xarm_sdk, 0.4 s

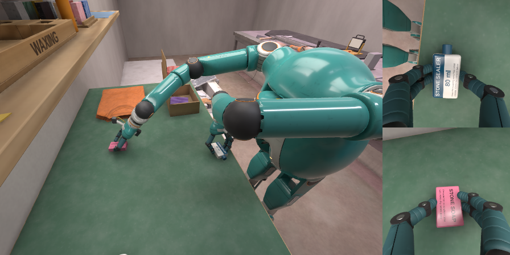R 740 -181 25, 63 -9 -77, -15 -99 -1, 40, tips 0 -26 144, 12 28 146, -12 34 146. L 294 -58 20, -2 17 -98, 99 14 0, 44, tips 0 30 145, 12 -31 147, -12 -31 146. Base. Camera 555 461 585, -19 -76 -62, -97 23 1
right.set_servo_cartesian([740.1, -181.3, 24.9, -179.4, -39.8, -9.2])
right.set_gripper_position(267)
right.move_thumb(0.0, -25.6, 144.4)
right.move_index(11.5, 28.4, 146.3)
right.move_middle(-11.5, 33.7, 146.1)
left.set_servo_cartesian([293.6, -57.6, 19.6, 179.8, -10.0, 98.0])
left.set_gripper_position(297)
left.move_thumb(0.0, 30.4, 145.1)
left.move_index(11.5, -30.8, 146.6)
left.move_middle(-11.5, -30.7, 146.5)
base.move(0.0, 0.0, 0.0)

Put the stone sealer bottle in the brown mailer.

right.set_servo_cartesian([727.0, -183.1, 66.4, -179.3, -39.6, -9.3])
right.set_gripper_position(166)
right.move_thumb(0.0, -5.3, 137.5)
right.move_index(11.5, 9.3, 141.0)
right.move_middle(-11.5, 19.8, 143.2)
left.set_servo_cartesian([300.2, -57.4, 63.4, 179.7, -10.0, 98.0])
left.set_gripper_position(196)
left.move_thumb(0.0, 8.5, 138.1)
left.move_index(11.5, -11.8, 141.6)
left.move_middle(-11.5, -12.6, 142.4)
